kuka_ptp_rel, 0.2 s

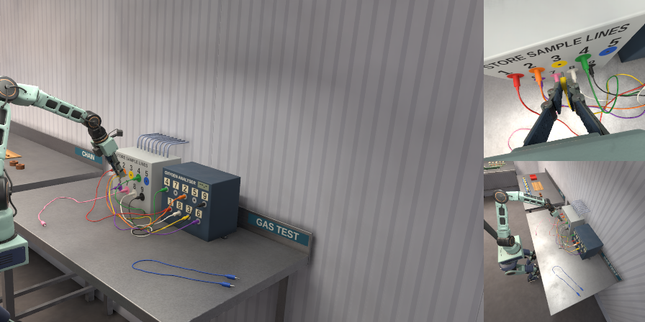R joints -64 31 -60 101 35 36 -9, 617 152 173, 50 0 -87, 1 -100 0, 12. Torso joints 298. Base. Camera -485 -1447 741, 75 62 -24, 65 -76 8

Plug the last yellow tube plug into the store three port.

PTP_REL {A1 0.25, A2 0.26, A3 0.29, A4 -0.10, A5 0.23, A6 -0.14, A7 -0.08}
GRIP(0.3)
